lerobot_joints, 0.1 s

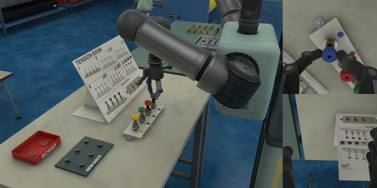R joints -26 146 27 84 -82 49 25, 528 -400 304, 0 0 -100, 0 100 0, 126, tips 0 -75 145, 23 74 147, 0 74 147, -23 74 147. L joints 113 -5 -102 101 -71 18 152, 403 -114 88, 2 -2 -100, -71 70 -3, 22, tips 0 20 145, 23 -102 129, 0 -20 147, -23 -103 129. Torso joints 673. Base. Camera 89 1028 701, 27 -84 -46, -95 -30 -1
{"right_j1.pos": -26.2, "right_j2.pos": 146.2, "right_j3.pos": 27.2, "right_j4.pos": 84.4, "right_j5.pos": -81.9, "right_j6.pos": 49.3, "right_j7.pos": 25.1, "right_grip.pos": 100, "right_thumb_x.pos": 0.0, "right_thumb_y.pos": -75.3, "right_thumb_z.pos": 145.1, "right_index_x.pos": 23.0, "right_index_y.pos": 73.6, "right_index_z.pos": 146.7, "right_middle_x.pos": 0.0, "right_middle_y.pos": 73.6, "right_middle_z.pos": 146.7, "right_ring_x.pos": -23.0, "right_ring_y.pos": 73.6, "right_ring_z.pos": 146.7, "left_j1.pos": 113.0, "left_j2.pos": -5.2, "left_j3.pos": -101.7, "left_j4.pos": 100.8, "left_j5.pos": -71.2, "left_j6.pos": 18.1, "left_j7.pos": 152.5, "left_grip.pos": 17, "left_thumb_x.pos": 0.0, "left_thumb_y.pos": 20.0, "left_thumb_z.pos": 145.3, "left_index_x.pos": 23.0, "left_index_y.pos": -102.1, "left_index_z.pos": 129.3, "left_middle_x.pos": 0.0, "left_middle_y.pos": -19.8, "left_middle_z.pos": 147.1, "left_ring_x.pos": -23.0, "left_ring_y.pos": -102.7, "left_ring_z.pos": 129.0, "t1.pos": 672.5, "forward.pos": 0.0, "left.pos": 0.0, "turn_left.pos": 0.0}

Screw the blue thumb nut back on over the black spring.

{"right_j1.pos": -26.2, "right_j2.pos": 146.2, "right_j3.pos": 27.2, "right_j4.pos": 84.4, "right_j5.pos": -81.9, "right_j6.pos": 49.3, "right_j7.pos": 25.1, "right_grip.pos": 100, "right_thumb_x.pos": 0.0, "right_thumb_y.pos": -75.3, "right_thumb_z.pos": 145.1, "right_index_x.pos": 23.0, "right_index_y.pos": 73.6, "right_index_z.pos": 146.8, "right_middle_x.pos": 0.0, "right_middle_y.pos": 73.6, "right_middle_z.pos": 146.8, "right_ring_x.pos": -23.0, "right_ring_y.pos": 73.6, "right_ring_z.pos": 146.8, "left_j1.pos": 113.6, "left_j2.pos": -5.1, "left_j3.pos": -102.2, "left_j4.pos": 101.0, "left_j5.pos": -70.4, "left_j6.pos": 18.6, "left_j7.pos": 146.2, "left_grip.pos": 5, "left_thumb_x.pos": 0.0, "left_thumb_y.pos": 17.0, "left_thumb_z.pos": 143.3, "left_index_x.pos": 23.0, "left_index_y.pos": -97.1, "left_index_z.pos": 133.3, "left_middle_x.pos": 0.0, "left_middle_y.pos": -12.8, "left_middle_z.pos": 144.1, "left_ring_x.pos": -23.0, "left_ring_y.pos": -96.7, "left_ring_z.pos": 134.0, "t1.pos": 672.5, "forward.pos": 0.0, "left.pos": -0.1, "turn_left.pos": 0.0}
